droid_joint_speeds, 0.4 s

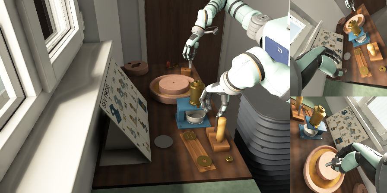R joints 100 99 -80 137 100 -57 49, 428 -214 203, 0 0 -100, 82 57 0, 21, tips 12 24 104, 18 57 105, 3 58 105. L joints 41 90 -7 107 139 -90 3, 467 330 252, 0 0 -100, -58 82 0, 25, tips 13 -20 104, 18 -58 105, 3 -58 105. Torso joints 183. Base. Camera 668 903 661, 0 -86 -52, -100 3 -5

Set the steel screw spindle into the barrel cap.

[0.37, -0.76, 0.13, -0.16, 0.07, -0.50, 0.79, 0.93, 0.000, 0.000, 0.000, 0.000, 0.000, 0.000, 0.000, 0.000, 0.000, 0.00, 0.00, 0.00, 0.00, 0.00, 0.00, 0.00, 0.69, 0.000, 0.000, 0.000, 0.000, 0.000, 0.000, 0.000, 0.000, 0.000, 0.000, 0.000, 0.000, 0.000]
